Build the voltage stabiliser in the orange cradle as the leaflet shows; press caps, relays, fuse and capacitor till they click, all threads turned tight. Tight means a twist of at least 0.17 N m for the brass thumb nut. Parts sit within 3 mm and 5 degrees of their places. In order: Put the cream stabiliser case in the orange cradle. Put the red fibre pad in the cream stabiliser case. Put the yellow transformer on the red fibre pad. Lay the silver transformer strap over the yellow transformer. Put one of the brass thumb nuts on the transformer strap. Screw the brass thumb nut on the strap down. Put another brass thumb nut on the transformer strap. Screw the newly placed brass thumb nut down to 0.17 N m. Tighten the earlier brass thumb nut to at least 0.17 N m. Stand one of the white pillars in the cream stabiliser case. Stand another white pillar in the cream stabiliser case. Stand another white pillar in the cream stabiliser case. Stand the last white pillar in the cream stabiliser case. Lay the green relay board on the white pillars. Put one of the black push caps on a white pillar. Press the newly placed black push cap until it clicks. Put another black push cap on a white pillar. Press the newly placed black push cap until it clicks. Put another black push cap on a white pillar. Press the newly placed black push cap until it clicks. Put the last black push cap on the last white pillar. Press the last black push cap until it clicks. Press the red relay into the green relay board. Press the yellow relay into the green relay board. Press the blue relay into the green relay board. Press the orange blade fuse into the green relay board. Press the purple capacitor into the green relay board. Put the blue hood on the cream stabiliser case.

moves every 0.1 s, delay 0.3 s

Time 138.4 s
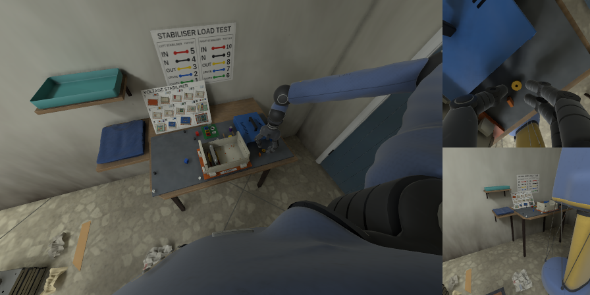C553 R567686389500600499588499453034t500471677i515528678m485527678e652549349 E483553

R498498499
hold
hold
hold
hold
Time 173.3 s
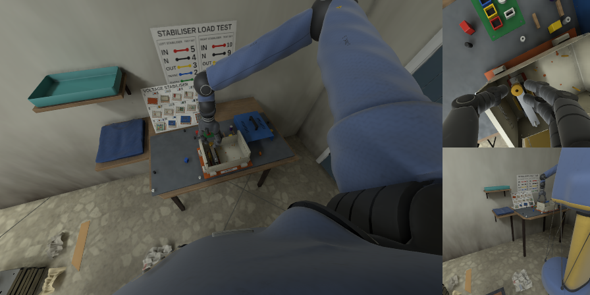C553 R483668385500600500599500487029t500473677i515525678m485525678e576527387 E483553

R500500498500451500500
R499499499500451500500
R500500498500451500500e491488498
R501500498500452500500
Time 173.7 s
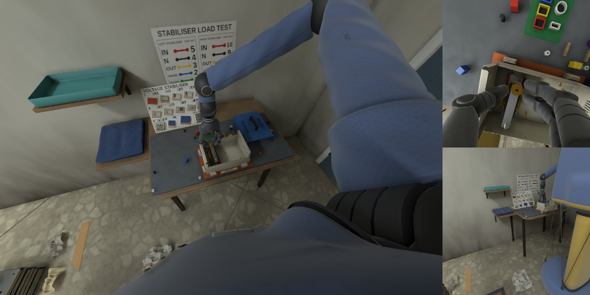C553 R484668385500600500583500556029t500474677i515525678m485525678e573523387 E483553

R500499499500453500500
R500500498500467500500
R500499499500487500500
R500499499
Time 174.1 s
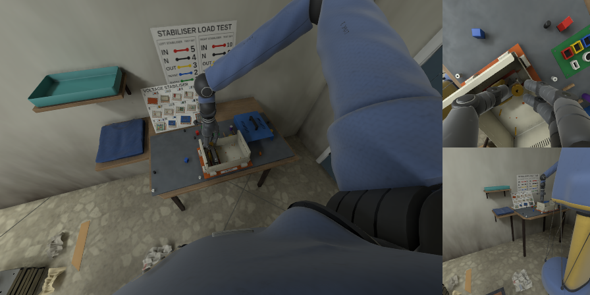C553 R484668384500600500526500597029t500473677i515525678m485525678e569517386 E483553

R500498499500500500500
hold
Rt500503500i500498500m500497500
R499499499t500506500i500495500m500495500
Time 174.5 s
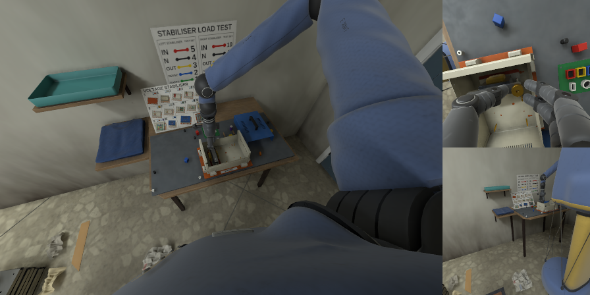C553 R484669384500600500496500600029t500473677i515525678m485525678e568515385 E483553

Rm500495500
R499499499500501500500t500506500i500495500m500495500
R500498499500502500500t500506500i500495500m500495500
R500498499500506500500t500501500i500495500m500495500
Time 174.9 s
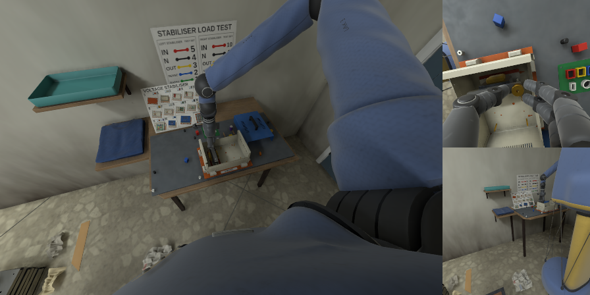C553 R484669384500600500496500600024t500476677i515523678m485522678e568515385 E483553

R499499499501511499500i500500499m500494500
R498499499501524499500t500508497i500495498m500495498
R498499499500539500500t500517493i500490496m500491496e506511502
R498499499500547500500t500524489i500484494m500486493
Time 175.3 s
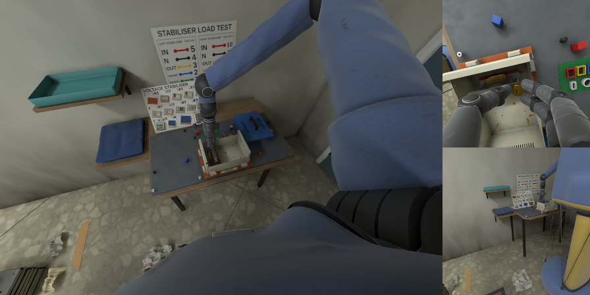C553 R484669384500600500500500600016t500480678i515519679m485517679e569515385 E483553

R498499499500548500500
R498498500501549500500e508514502
R498498500501549500500i500485494
R498498500500549500500
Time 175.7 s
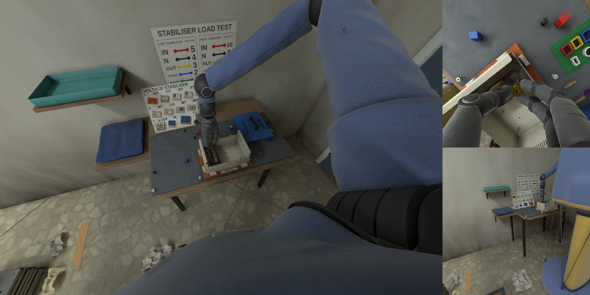C553 R484669384500600500548500588011t500482676i515516677m485514678e570519386 E483553

R499498501500550500500e509513501
R499498500500549500500
R499498500500548500500
R499498500500549500500
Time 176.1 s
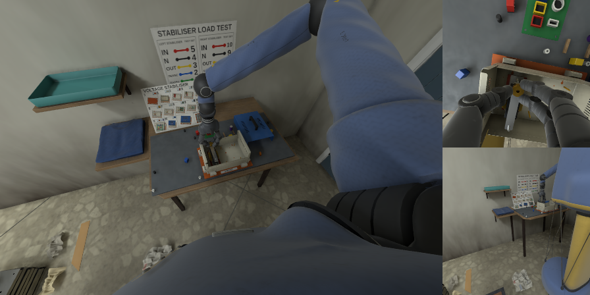C553 R483669385500600500594500534010t500483676i515516677m485514677e574525387 E483553

R500498500500550499500e506511501
R500498500500549499500
R500498499501549500500
R500498499501548500500e508513500
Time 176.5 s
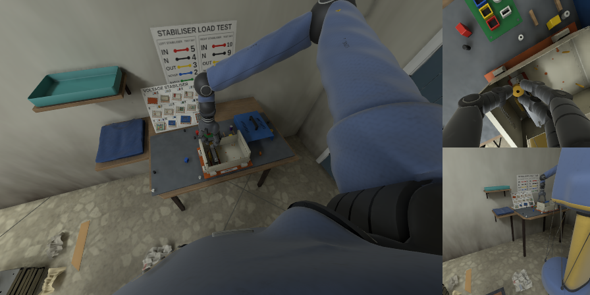C553 R483669385499600499593500463010t500483676i515516677m485515677e577531387 E483553

R501498499500549500500
R500498499500549500500e506511500
R500498498500549500500
R500498498500540500500
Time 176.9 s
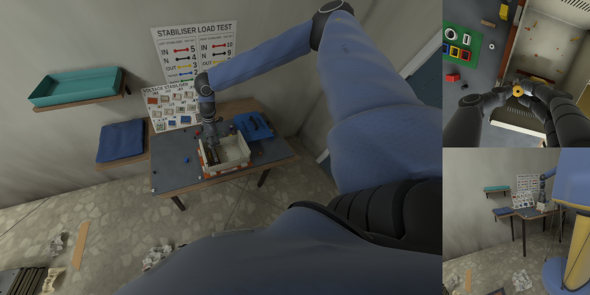C553 R484669386500600500545500411010t500483676i515516677m485515677e579535387 E483553

R500498498500521500500
hold
hold
Rt500517493i500488496m500489496
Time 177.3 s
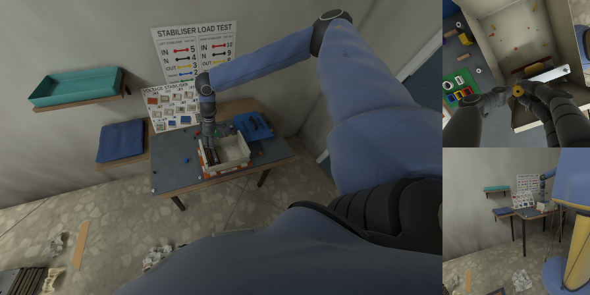C553 R484669386499600500480500402010t500483676i515516677m485515677e582540387 E483553

R499498498500498500500t500507498i500495499m500496499
R499498498500493500500t500499500i500501500m500501500
R499498498500487500500t500498500i500502500m500502500
R499498498500475500500t500498499i500503499m500503499e496493500
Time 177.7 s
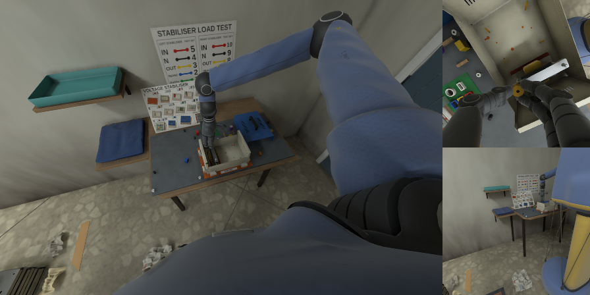C553 R484669386499600500474500403010t500483676i515517677m485515677e582540387 E483553

R499497499500464500500t500497500i500504500m500504500
R498497499500457500500t500494499i500506500m500509500
R499497498500453500500t500494500i500505501m500509501e496490500
R499497498501452500500t500496500
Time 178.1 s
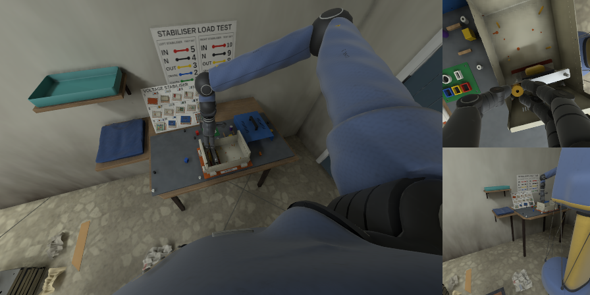C553 R484669386499600500501500400017t500479677i515519677m485517677e581539387 E483553

R499497498501451500500t500499500m500502500
R499498498500451500500e496489499
R499497499500451500500m500499500
R500498498500451500500
